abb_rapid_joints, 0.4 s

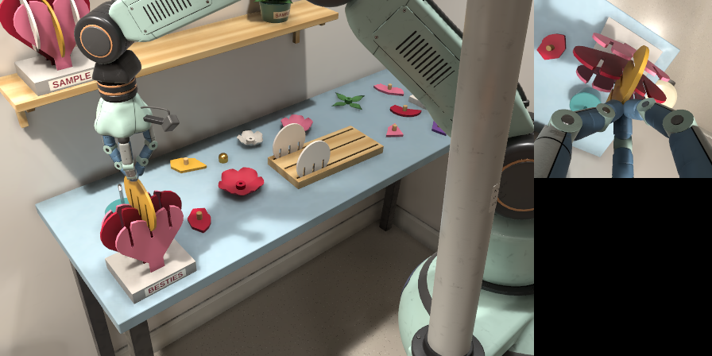R joints -37 37 75 -5 63 -50, 468 353 1008, 0 -1 -100, 1 100 -1, 1, tips 0 -8 147, 8 4 147, -7 4 148. Torso joints 286. Base. Camera -262 655 1545, 62 -52 -59, -64 -77 1
MoveAbsJ [-37.0,36.7,74.6,-5.1,63.4,-50.4], vmax, fine, tool0;
g_MoveTo 0.7;
Set_thumb [0.0,-8.1,146.9];
Set_index [7.8,4.4,147.0];
Set_middle [-7.1,3.9,147.6];
Set_torso [285.8];
Set_base [0.0,0.0,0.0];

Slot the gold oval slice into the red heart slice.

MoveAbsJ [-36.9,37.2,75.0,-5.1,62.4,-50.3], vmax, fine, tool0;
g_MoveTo 0.0;
Set_thumb [0.0,-3.2,144.9];
Set_index [1.1,0.7,144.0];
Set_middle [0.7,-0.6,144.0];
Set_base [-0.1,0.0,0.0];
